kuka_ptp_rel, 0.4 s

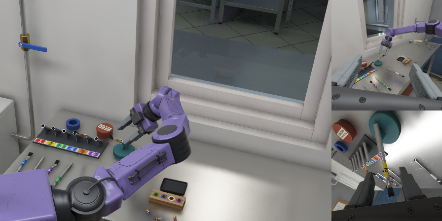R joints 113 67 48 61 125 85 21, 570 -473 122, 26 60 -76, -86 -20 -46, 50. L joints 138 56 44 119 46 -39 68, 467 37 342, 13 -99 -7, -98 -12 -18, 94. Torso joints 749. Camera -910 -83 1243, 78 -28 -55, -30 -95 6

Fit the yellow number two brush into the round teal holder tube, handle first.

R: PTP_REL {A1 18.51, A2 8.41, A3 -5.34, A4 18.40, A5 -27.58, A6 0.89, A7 20.35}
R: GRIP(69.8)
L: PTP_REL {A1 -0.05, A2 -0.07, A3 0.04, A4 -0.07, A5 0.03, A6 0.00, A7 0.00}
